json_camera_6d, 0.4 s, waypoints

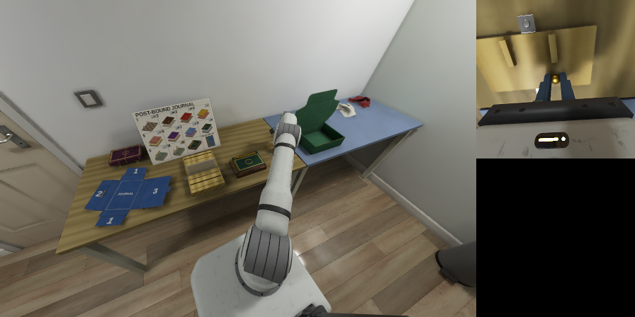R 290 -87 1100, 0 69 72, -37 -67 64, 16. Base. Camera 758, 0 -69 -72
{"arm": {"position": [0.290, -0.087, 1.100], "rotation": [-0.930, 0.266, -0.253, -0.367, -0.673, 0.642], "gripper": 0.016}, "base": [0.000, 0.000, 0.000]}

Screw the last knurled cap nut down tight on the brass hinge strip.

{"arm": {"position": [0.287, -0.105, 1.078], "rotation": [-0.863, 0.366, -0.348, -0.505, -0.623, 0.597], "gripper": 0.000}, "base": [0.000, 0.000, 0.000]}
